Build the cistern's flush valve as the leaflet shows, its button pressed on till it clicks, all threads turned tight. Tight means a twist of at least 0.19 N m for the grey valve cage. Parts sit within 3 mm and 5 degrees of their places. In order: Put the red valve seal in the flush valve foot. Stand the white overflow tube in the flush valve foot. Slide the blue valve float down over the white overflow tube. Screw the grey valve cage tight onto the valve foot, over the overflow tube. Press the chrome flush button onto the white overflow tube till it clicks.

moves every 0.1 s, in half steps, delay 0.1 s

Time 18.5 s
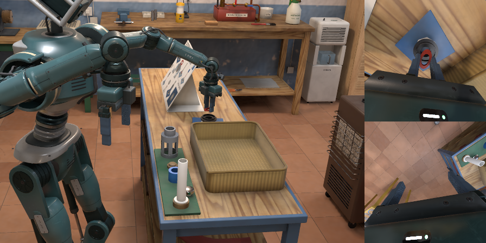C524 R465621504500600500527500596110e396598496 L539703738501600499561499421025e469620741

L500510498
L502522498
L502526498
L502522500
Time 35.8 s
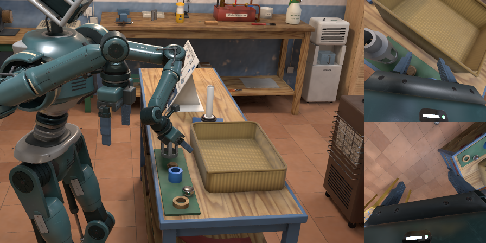C524 R465621504500600500527500596110e397598496 L509698631559572537553500415065e497623678

L477536418509512487500e475532404
L483528438507508489500
L488520461503506494500
L496512482
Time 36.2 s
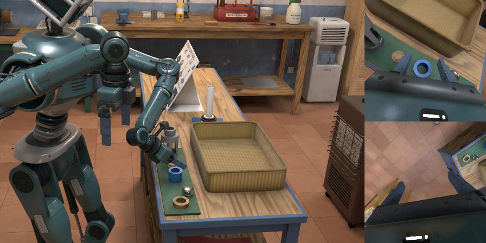C524 R465621504500600500527500596110e397598496 L505705616568564536547500412065e492631657

L499504494
hold
hold
L496514504
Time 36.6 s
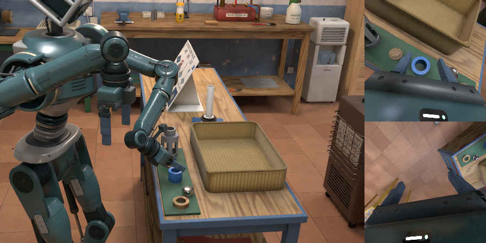C524 R465621504500600500527500596110e397598496 L505705614568564535546500411065e491632655

L493526507498500500500
L493536507
L498536504
L498534500
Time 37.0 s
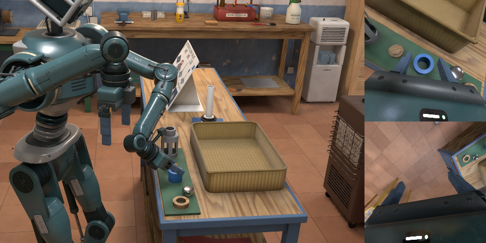C524 R465621504500600500527500596110e397598496 L504711616568564535546499411065e490635655

L500524500
L500514500
hold
hold
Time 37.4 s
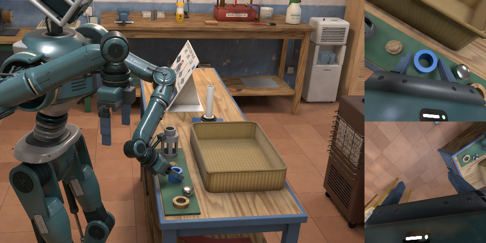C524 R465621504500600500527500596110e397598496 L504716616568564535546499411065e489639655

hold
L500500500500500500492
hold
L500500500500500500492
L500500500500500500492
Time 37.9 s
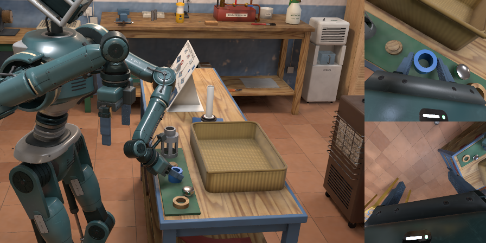C524 R465621504500600500527500596110e397598496 L504716616568564535546499411053e489639655

L500500500500500500492
L500500500500500500492
hold
L500500500500500500492
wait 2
L500480500
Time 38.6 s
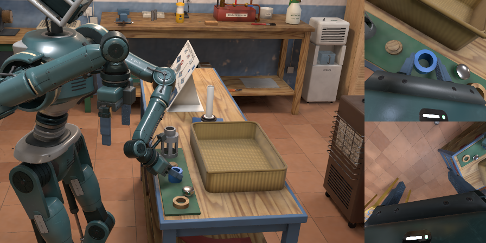C524 R465621504500600500527500596110e397598496 L504716616568564535546499411048e489639655

L501460506
L509444529500492500500
L516440557500486500500
L523438576500482500500
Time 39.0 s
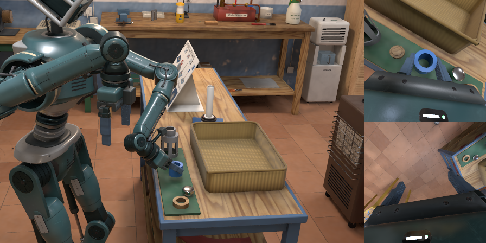C524 R465621504500600500527500596110e397598496 L504708618567565536548499412048e491634658

L524442586502478500500
L526444590502478500500e518452574
L526446592502478500500
L527448596500476500500
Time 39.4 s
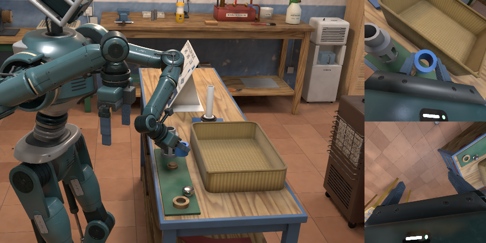C524 R465621504500600500527500596110e397598496 L509696635562565545560499420048e496625673

L527452596500476500500
L527456598502476500500
L527462598502476500500
L527464600500476500500
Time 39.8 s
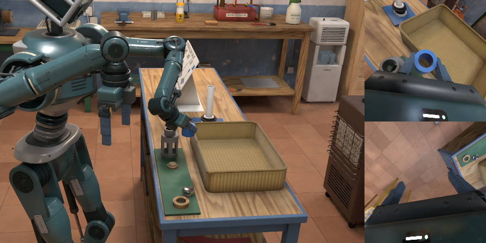C524 R465621504500600500527500596110e397598496 L515685656553565555572500431048e496617692

L527466600500476500500e478468577
L527466600502476500500
L527466602502474500500
L525468602502474500500
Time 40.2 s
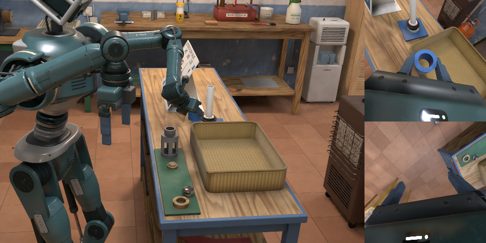C524 R465621505501600500527500596110e396597496 L521678677542564564584500445048e492610709

L525466600500476500500
L525466600500476500500
L527464600500476500500
L527466598502476500500
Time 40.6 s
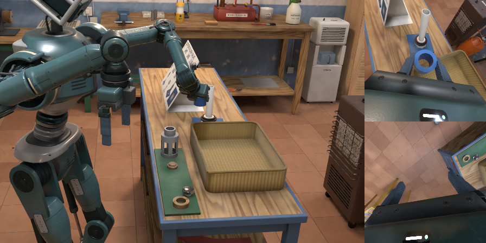C524 R465621504500600500527500596110e396598496 L527671698529565570592500461048e484608724

L525466598502476500500e470490536
L525466600502474500500e473490529
L525470596500472500500e478494523
L525480594500476500500e484500518
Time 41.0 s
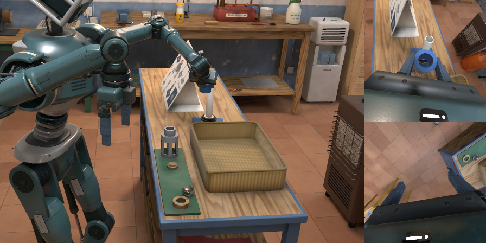C524 R465621504500600500527500596110e396598496 L533664719516564575598500479048e477606732

L521490584502482500500e487502513
L517502562502488500500e495506507
L512510539500492498500e498504502
L506510517
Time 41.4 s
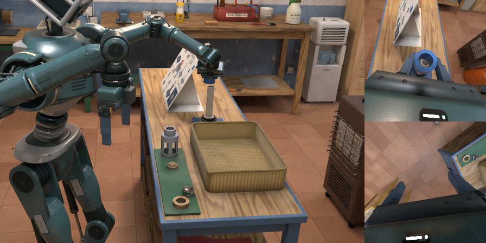C524 R465621505500600500527500596110e397598496 L537661737505564577600501494048e475606735

L501504506
hold
hold
L506510503
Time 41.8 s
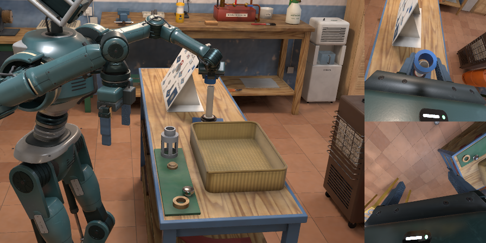C524 R465621504500600500527500596110e397598496 L538663739504564577600500495048e475606735

L511520507
L509524507
L504520502
L500516500
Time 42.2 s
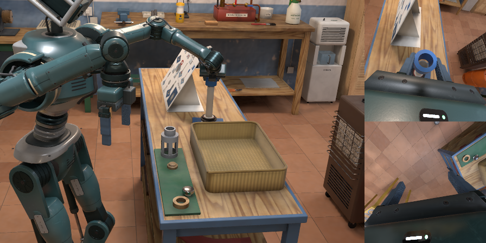C524 R465621504500600500527500596110e397598496 L540666741504564577600500495048e476608734

L500514500
L500508500
hold
hold
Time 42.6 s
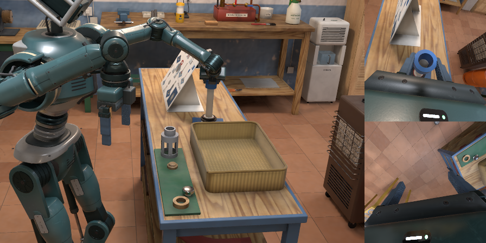C524 R465621504500600500527500596110e397598496 L540669741504564577600500495048e476609734

L500520500
L500544500502500500500
L500570500
L502588500
